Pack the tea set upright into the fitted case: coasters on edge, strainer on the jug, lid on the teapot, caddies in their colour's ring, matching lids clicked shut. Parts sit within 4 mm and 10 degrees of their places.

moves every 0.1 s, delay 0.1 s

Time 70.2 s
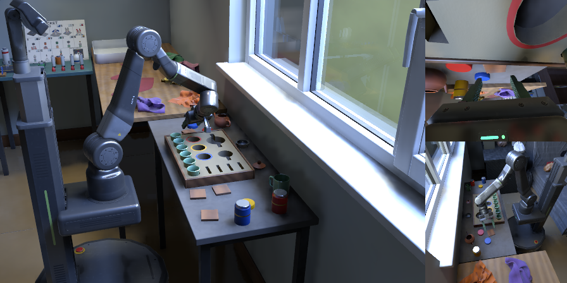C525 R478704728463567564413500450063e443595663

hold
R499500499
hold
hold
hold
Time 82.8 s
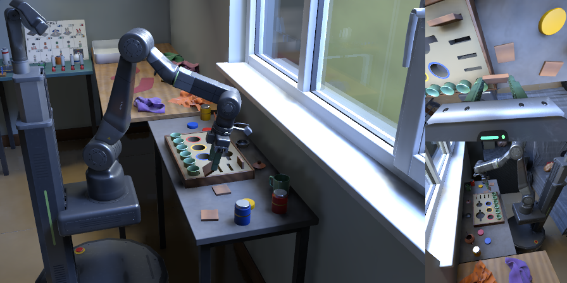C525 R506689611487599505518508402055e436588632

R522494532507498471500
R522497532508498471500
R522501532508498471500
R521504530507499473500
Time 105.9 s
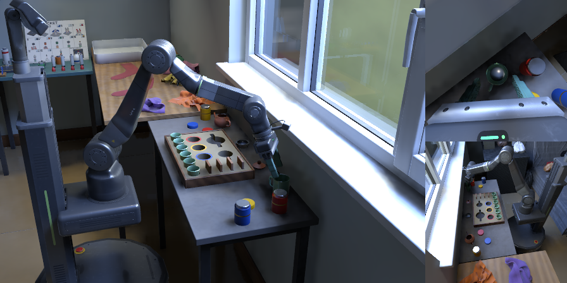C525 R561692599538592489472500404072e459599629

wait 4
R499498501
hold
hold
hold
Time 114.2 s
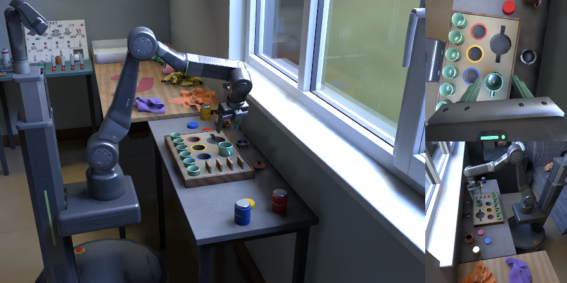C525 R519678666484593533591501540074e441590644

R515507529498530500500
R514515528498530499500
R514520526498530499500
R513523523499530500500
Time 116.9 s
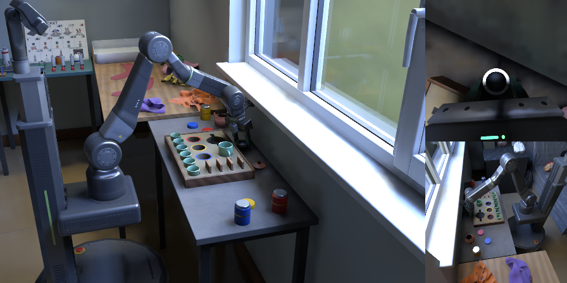C525 R536710694520596521573500431058e452599662

R495481496
R492467491
R489458486
R484461476
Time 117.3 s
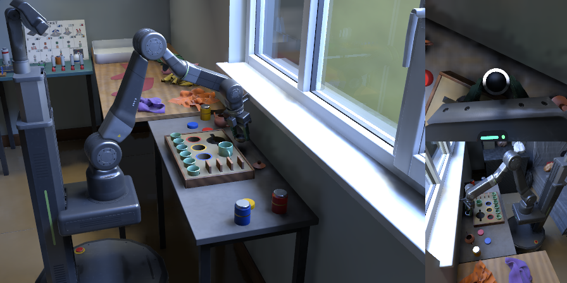C525 R533697691520596521573500431058e444593657

R479471465
R477480459
R476486457
R476493456499501500500
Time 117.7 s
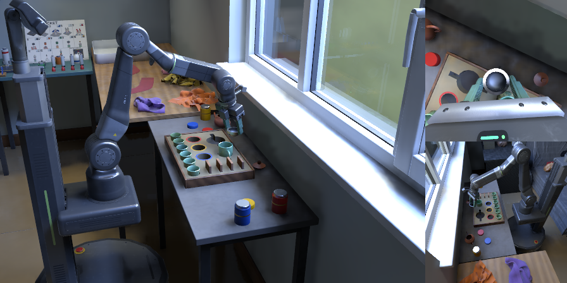C525 R523687674520595522573500431058e431587647

R477498458
R484504471
R491508484
R497506494
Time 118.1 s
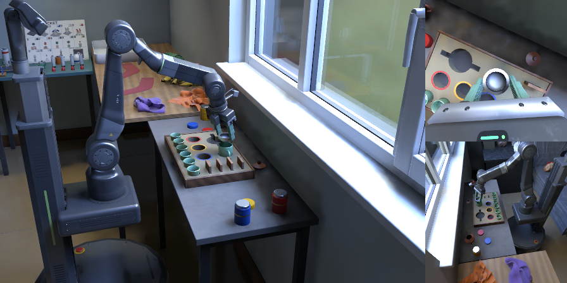C525 R516689660521596521572500431058e425585642

hold
hold
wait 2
R499503500
R499507500501500500500
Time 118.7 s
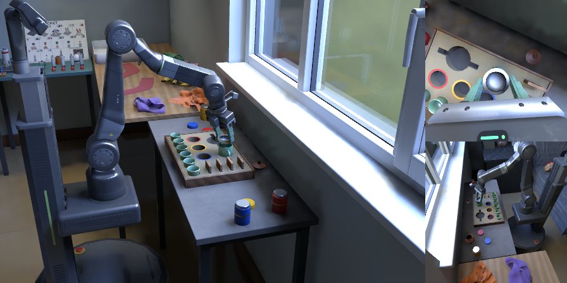C525 R516689660521596521572500431058e425585642

R500509500
R500510500
R499509500
R499506500500500500510
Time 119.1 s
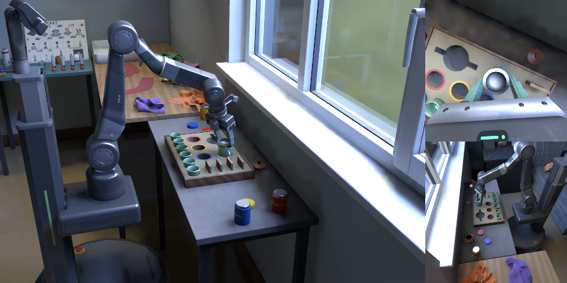C525 R516694660520596522572500431058e428586643

hold
hold
R499500500
hold
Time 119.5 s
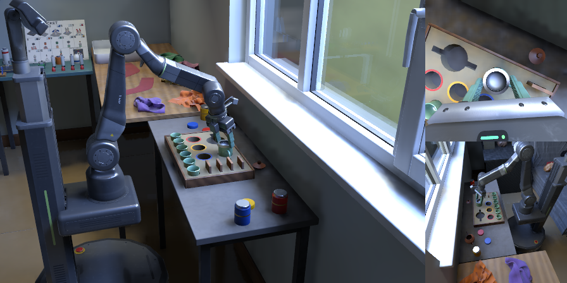C525 R516695660520595522572500431068e428586643

hold
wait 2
R500490500
R499481504500501500500
R498475519500506500500
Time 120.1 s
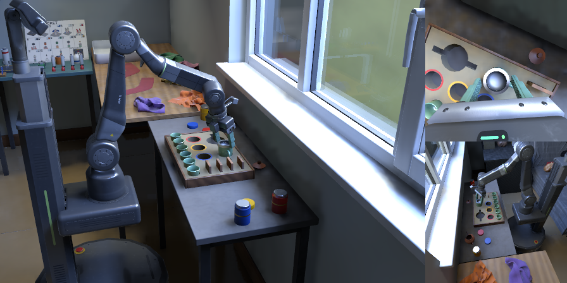C525 R517692660520596521572500430068e426585642

R498474536500511501521
R498480547499514502500
R497489551499516502500
R497496553500517501500
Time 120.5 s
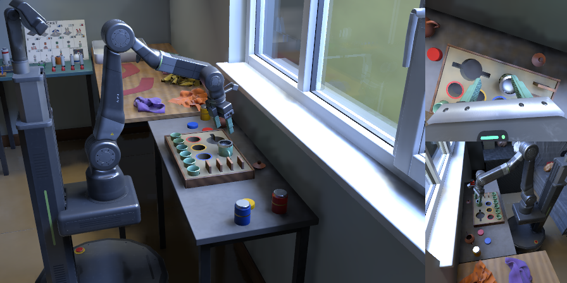C525 R516683677522596517559501419080e423585647

R497499553500517501500
R497501553500517501500
R497502553500517502500
R497504552500518502500
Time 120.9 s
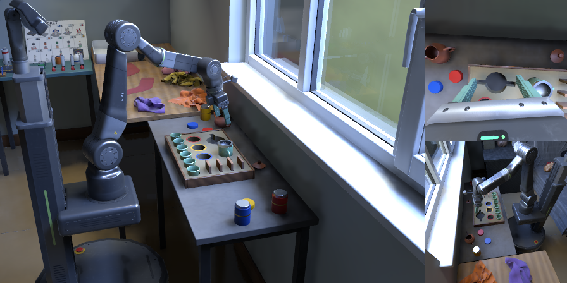C525 R514682700524597510536500407089e427588657

R498505552500518501500
R497507552501517501500
R497508552501517502500
R498509551500517502500
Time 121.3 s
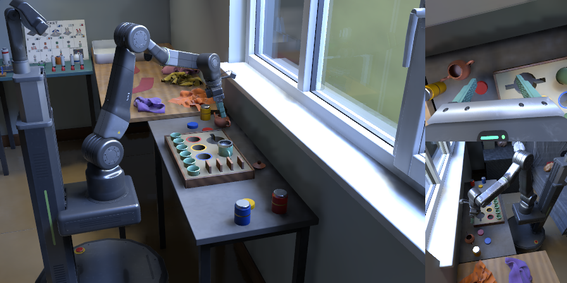C525 R513685724523597503510501400089e433594672

R498511551500517501500
R498514549500517501500
R498517545500516501500
R500516531500510501500
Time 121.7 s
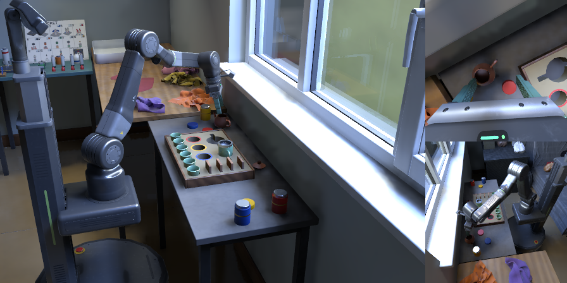C525 R512691746521598496484499401089e438605690

R501512515501504501500
R501505504501502500500
hold
R499499499
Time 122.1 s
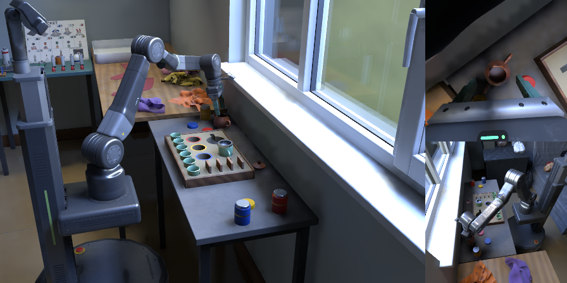C525 R512696753519598495476499403089e440608694

hold
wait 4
R500499498
hold
hold
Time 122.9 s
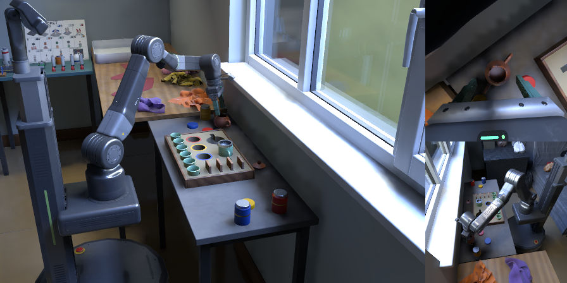C525 R512696753520598495476500403089e440608694

hold
R501506496
R502514494
R503518495
R503518497
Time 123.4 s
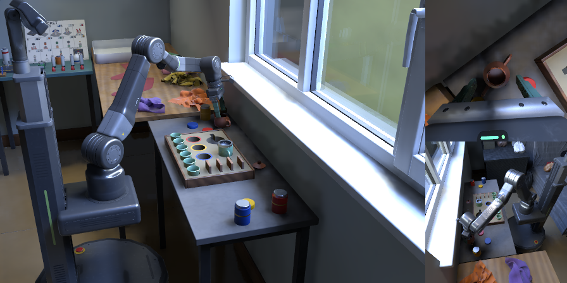C525 R513700752519598495476500403089e441609694

R502514498
R501509499500500500472
R500504499
R500501499
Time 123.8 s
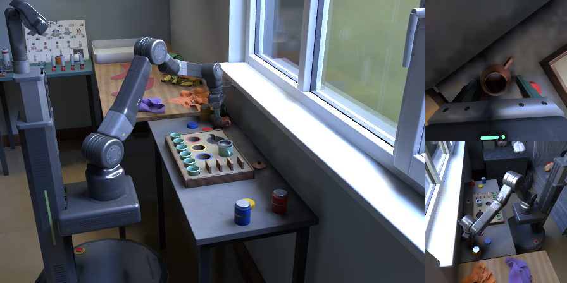C525 R514706751519598495476499403088e443611695

R500500498
hold
hold
hold
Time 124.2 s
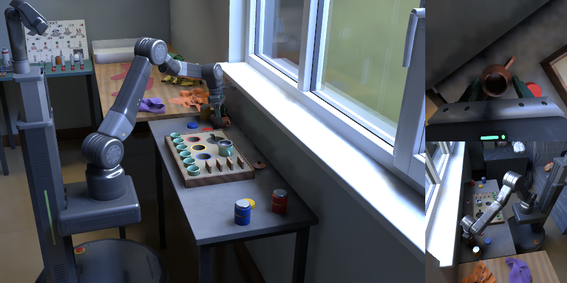C525 R514706751519598495476499403072e443611695

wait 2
R498491498
R496482494
R493474479501503500500
R492473462501506500500
R492477452500508500500
